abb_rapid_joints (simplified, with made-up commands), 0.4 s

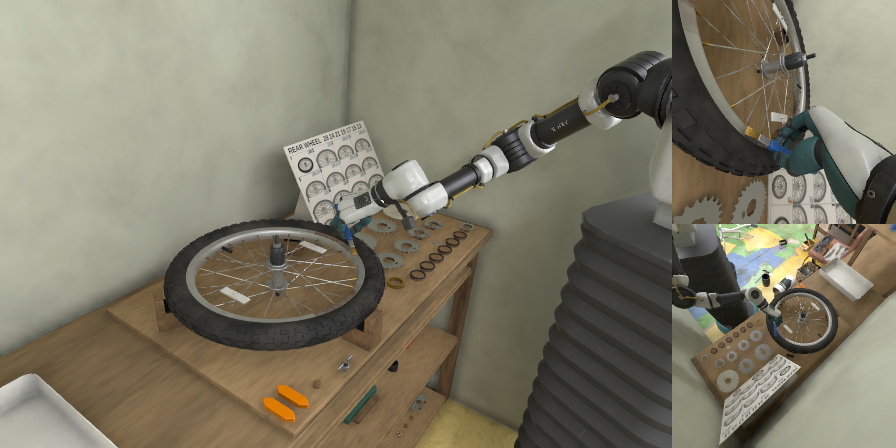R joints -18 52 100 3 -57 29, 362 -580 919, -12 -52 -85, 97 -23 0, 8, tips 15 35 124, 24 58 125, 7 60 126, -10 43 56, -22 42 51. Torso joints 444. Base. Camera 918 328 1477, -44 -77 -45, -88 48 4
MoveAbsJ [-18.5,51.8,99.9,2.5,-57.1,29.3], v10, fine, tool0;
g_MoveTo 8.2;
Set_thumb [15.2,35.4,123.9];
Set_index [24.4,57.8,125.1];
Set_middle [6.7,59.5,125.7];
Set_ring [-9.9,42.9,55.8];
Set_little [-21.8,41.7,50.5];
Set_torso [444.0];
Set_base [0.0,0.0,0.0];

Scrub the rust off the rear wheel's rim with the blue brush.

MoveAbsJ [-27.1,66.7,93.6,11.6,-37.0,30.2], v150, fine, tool0;
g_MoveTo 0.0;
Set_thumb [21.2,61.4,112.9];
Set_index [21.1,42.9,119.0];
Set_middle [6.2,47.8,119.8];
Set_ring [-10.0,43.1,55.5];
Set_little [-21.0,40.9,51.1];
Set_base [-0.1,0.0,0.0];
